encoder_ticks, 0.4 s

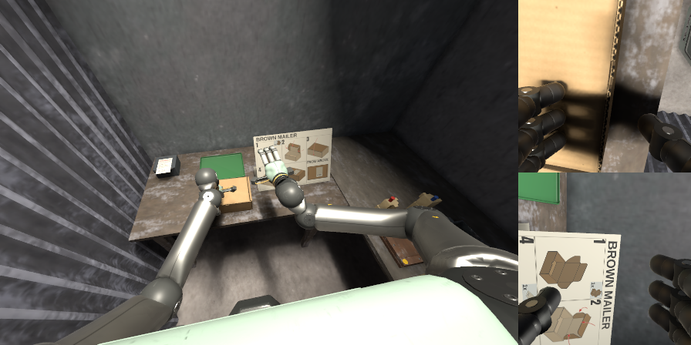R joints 38 44 -80 120 50 -55 27, 620 -133 296, 95 9 -30, 28 15 95, 73, tips 0 -46 145, 23 45 147, 0 44 147, -23 45 146. L joints 19 0 -27 87 33 -98 -7, 574 103 96, 15 0 -99, -99 -1 -15, 60, tips 0 37 145, 23 -41 147, 0 -40 146, -23 -40 146. Torso joints 921. Base. Camera 132 -15 795, 65 -11 -75, -17 -99 0
2484,2549,1141,3409,2612,1425,2350,73,0,-46,145,23,45,147,0,44,147,-23,45,146,2267,2043,1746,3035,2428,937,1973,60,0,37,145,23,-41,147,0,-40,146,-23,-40,146,921,0,0,2048

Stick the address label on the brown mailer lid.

2484,2550,1142,3409,2611,1425,2351,73,0,-46,145,23,45,147,0,45,147,-23,45,146,2237,2101,1738,3153,2438,996,1977,32,0,26,145,23,-23,147,0,-23,146,-23,-23,146,921,0,0,2048
